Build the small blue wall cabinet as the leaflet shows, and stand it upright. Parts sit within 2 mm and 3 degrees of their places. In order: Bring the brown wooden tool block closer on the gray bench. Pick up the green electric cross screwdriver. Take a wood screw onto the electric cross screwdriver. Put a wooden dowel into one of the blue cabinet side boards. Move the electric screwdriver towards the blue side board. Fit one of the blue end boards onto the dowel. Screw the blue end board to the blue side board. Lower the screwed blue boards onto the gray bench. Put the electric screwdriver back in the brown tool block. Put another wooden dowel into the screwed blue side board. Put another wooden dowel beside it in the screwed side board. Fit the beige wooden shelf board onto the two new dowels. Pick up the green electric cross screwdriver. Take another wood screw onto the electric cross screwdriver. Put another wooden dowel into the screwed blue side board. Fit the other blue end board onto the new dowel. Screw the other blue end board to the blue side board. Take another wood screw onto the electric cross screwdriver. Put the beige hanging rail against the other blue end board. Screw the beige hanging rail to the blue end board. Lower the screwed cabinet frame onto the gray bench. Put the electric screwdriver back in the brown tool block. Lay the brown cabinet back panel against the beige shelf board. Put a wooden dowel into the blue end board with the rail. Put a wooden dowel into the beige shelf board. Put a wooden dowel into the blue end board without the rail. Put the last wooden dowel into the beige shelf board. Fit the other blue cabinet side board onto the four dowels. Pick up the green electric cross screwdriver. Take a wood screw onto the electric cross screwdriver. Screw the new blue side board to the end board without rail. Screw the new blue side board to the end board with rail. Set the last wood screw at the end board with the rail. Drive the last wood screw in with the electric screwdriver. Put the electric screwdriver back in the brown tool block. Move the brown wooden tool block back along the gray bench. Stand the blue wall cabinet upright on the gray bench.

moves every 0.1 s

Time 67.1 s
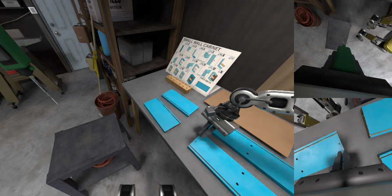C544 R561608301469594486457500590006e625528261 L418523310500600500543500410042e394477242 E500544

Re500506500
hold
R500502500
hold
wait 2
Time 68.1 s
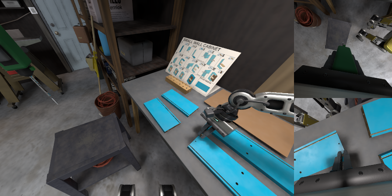C544 R561610301469594486457500590006e625530261 L418523310500600500543500410042e394478242 E500544

R500512500
hold
R501510500500500499500
hold
hold
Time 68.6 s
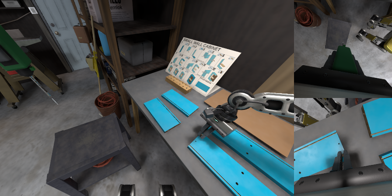C544 R561610301469594485457500590006e625530262 L418523310500600500543500410042e394478242 E500544

R500506500
R500502500
R500501500
R500500500500500500514
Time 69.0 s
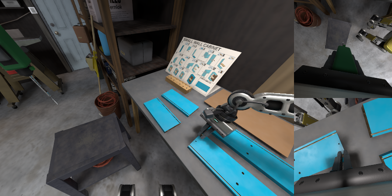C544 R561610301469594486457500590006e624530261 L418523310500600500543500410042e394477242 E500544

hold
hold
hold
R500497500500500500540
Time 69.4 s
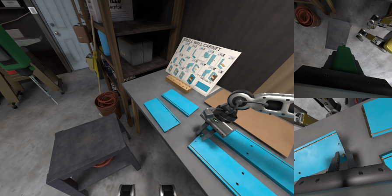C544 R561610301469594485457500590035e624530261 L418523310500600500543500410042e394477242 E500544

R500481500500500500540
R500466500500500500540
R500474499500500500540
R500491499500500500520
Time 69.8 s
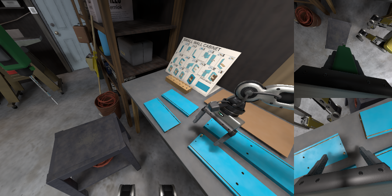C544 R561600301469594486457500590110e626528258 L418523310500600500543500410042e394477242 E500544

hold
hold
R500500500 B500500501
B500500510
B500500525
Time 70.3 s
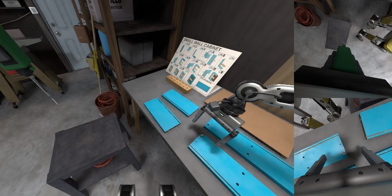C544 R561600301469594485457500590110e625528258 L418523309500600500543500410042e394477242 E500544

B500500543
R499500501 L499499499 B500500556
L499499499 B500500564
B500500565
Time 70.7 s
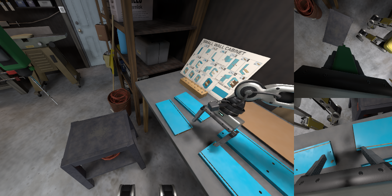C544 R561600301469594485457500590110e624528262 L418523309500600500543500410042e393478239 E500544

B500500560
B500500548
B500500533
R501500499 B500500515
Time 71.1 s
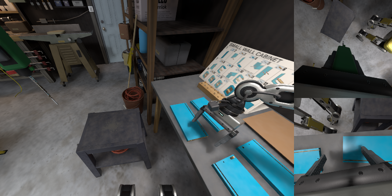C544 R561600301469594485457500590110e625528260 L417523309500600500543500410042e394478241 E500544

L502499501
hold
hold
hold
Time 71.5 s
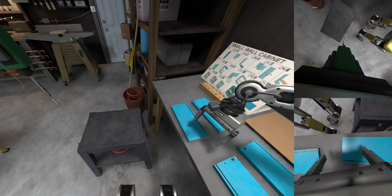C544 R561600301469594485457500590110e625528258 L418523310500600500543500410042e394477242 E500544

hold
R499500500
R496499501500502502500
R492498503499504504500
R487497506498506507500
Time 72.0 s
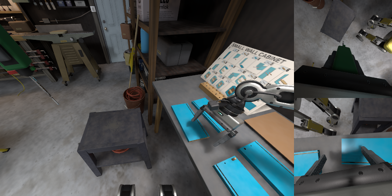C544 R559600301466593486460499592110e625529259 L418523310500600500543500410042e394477242 E500544

R482496509498508509500
R479494511498511511500
R475490515497514513500e497499507
R473488519496516515500e496498509
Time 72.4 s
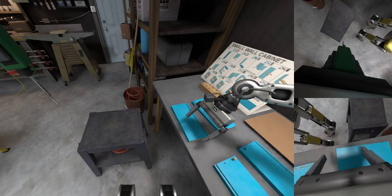C544 R552598305453587488472498596110e624529261 L418523310500600500543500410042e394477242 E500544

R471486524496519517500e495498510
R471484529495522518500e495499510
R473480536494525519500e496500509
R476479542493528520500e495501510
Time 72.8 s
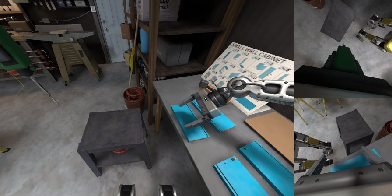C544 R538590319428570502507504600110e622528266 L418523310500600500543500410042e394477242 E500544

R481478549492531520500e495501510
R488479555491533520500e493503513
R496481560490536521500e493502512
R505485563489538520500e493501512
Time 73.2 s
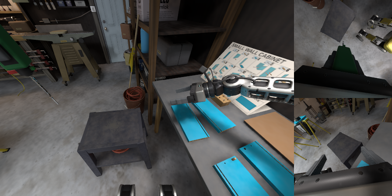C544 R532582342419549532549525584110e619529271 L418523310500600500543500410042e394477242 E500544

R515491564487540519500e491503514
R525496564486542519500e491503514 Le500500500
R535504560484544518500
R544512554483546517500
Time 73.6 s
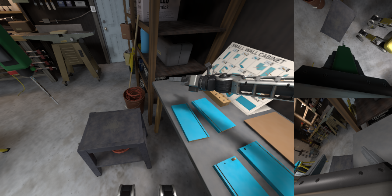C544 R540580365434539564574552543110e615530278 L418524310500600500543500410042e394478242 E500544

R551517546482546516500e490504512
R556523536481546515500
R558526525481547514500
R558525515481547514500
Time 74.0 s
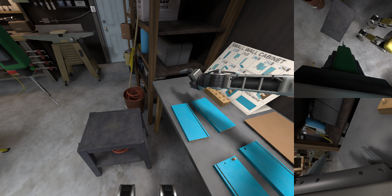C544 R564589385482552583561573468110e610530284 L418523310500600500543500410042e394477242 E500544

R556525505481546514500
R551521496482545514500
R544518488483544514500
R536514483484543513500e487498511 Le500500501
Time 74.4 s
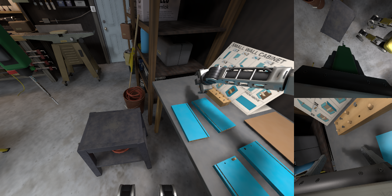C544 R586598384520573565507565424110e605530288 L418523310500600500543500410042e394477242 E500544

R527510479485541513500e487496510
R518505477486538513500e487494510
R510502476486535513500e487495510
R502498476487532513500e489497509
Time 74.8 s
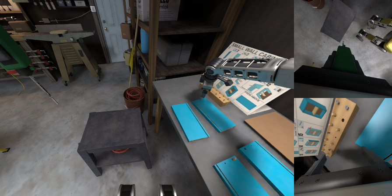C544 R595601376532588536457547423110e600528293 L418523310500600500543500410042e394477242 E500544

R496496476487529512500e489496508
R492495478488526511500e490497507
R489493481489523510500e491497505
R487492483490520510500e492497505
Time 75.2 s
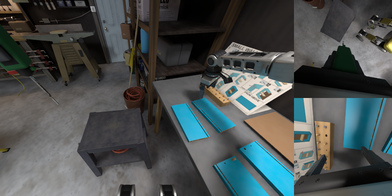C544 R592599365523597504419521445110e596527295 L418523310500600500543500410042e394478242 E500544

R487491485491516509500e493497505
R487491488492513508500e494498504
R488492490493511506500e494498504
R490493493494508505500
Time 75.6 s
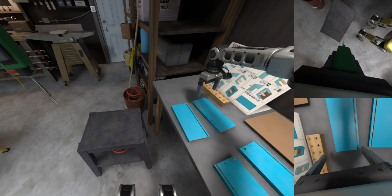C544 R587595360511599489408506460110e593526297 L418523310500600500543500410042e394477242 E500544

R493495495496505504500
R496497497498503502500
hold
hold
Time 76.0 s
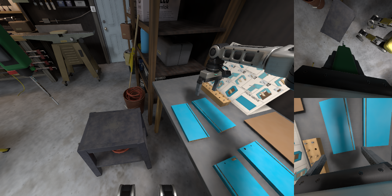C544 R584594358506598484406500467110e592526297 L418523310500600500543500410042e394478242 E500544

R500529500
R500553500
R501544499
R500515500
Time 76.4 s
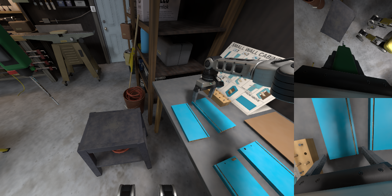C544 R584608358506598483406500467110e590534298 L418523310500600500543500410042e394478242 E500544

hold
hold
hold
R501500500
hold
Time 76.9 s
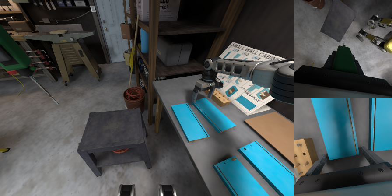C544 R584609358506599484406500467110e591534298 L418523310500600500543500410042e394478242 E500544

hold
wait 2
R501502500
R501503500
R501504500
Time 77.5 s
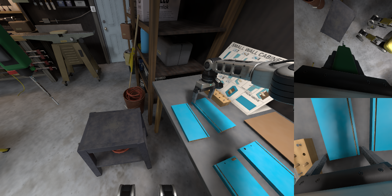C544 R585610358506599484406500467110e590535299 L418523310500600500543500410042e394478242 E500544

R501505500499501501500
R501506499
R500506499500500500500
R500505500
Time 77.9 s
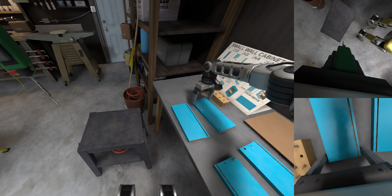C544 R585612358505598483406500467110e590536299 L418523310500600500543500410042e394478242 E500544

R500505500
R500505500e498500501
R500505500e498499500
R500505500
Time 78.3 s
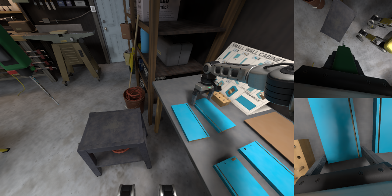C544 R585614358505598483406500467110e589537299 L418523310500600500543500410042e394478242 E500544

R500505499
R500504500
R501502500
hold
hold
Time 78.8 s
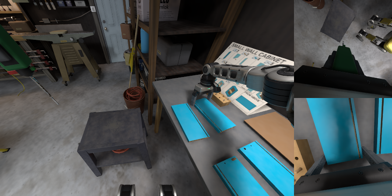C544 R585616358506598483406500467110e588538299 L418523310500600500543500410042e394478242 E500544

R500500500500500500460
R500500500500500500460
R500500500500500500460
R500500500500500500490
